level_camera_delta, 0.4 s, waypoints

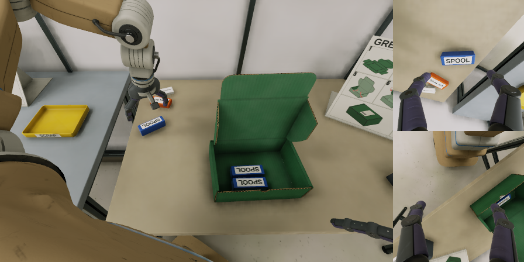R 320 387 44, -15 96 22, -78 -25 57, 126, tips 0 -75 146, 0 74 147. L -166 437 457, -14 97 21, -84 -1 -54, 113, tips 0 65 146, 0 -65 147. Base. Head 32 50. Camera 1340, 0 77 64, 100 0 0

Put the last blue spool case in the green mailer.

R500500500i500500500 L496579505500499500500t500500500i500500500
